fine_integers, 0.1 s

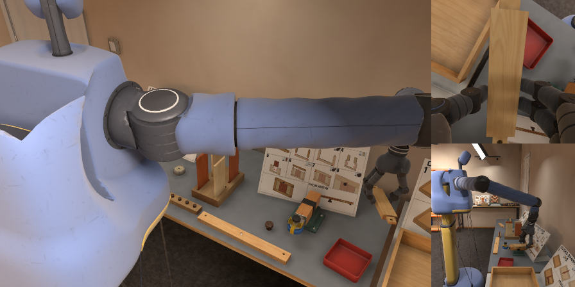R 629 -757 214, -20 5 -98, -28 95 11, 38, tips 0 -30 176, 15 30 178, -15 30 178. Base. Camera -516 -652 1101, 76 36 -54, 42 -91 -2
62863,-75670,21422,4322,-29133,-1239,3792,0,-3003,17593,1517,3047,17780,-1517,3030,17777,0,0,0

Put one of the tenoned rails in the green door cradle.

62843,-75527,21592,4323,-29133,-1213,2300,0,-823,16796,1517,1201,17268,-1517,1178,17205,-241,1448,-99
